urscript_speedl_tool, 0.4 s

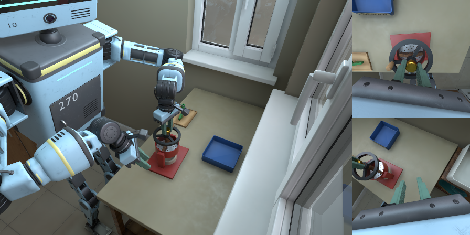R -95 640 516, 51 85 13, 24 1 -97, 30. L -27 681 726, 0 100 -1, -66 0 -75, 27. Base. Camera 877, 1 64 77, 100 -2 0

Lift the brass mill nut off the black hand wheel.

speedl(in_tool([0.000, 0.000, 0.000, 0.00, 0.00, 0.00]), a=5) # right
rq_move(185) # right
speedl(in_tool([0.000, 0.001, 0.000, 0.00, 0.00, -2.03]), a=5) # left
rq_move(255) # left
set_base([0.000, 0.000, 0.000])
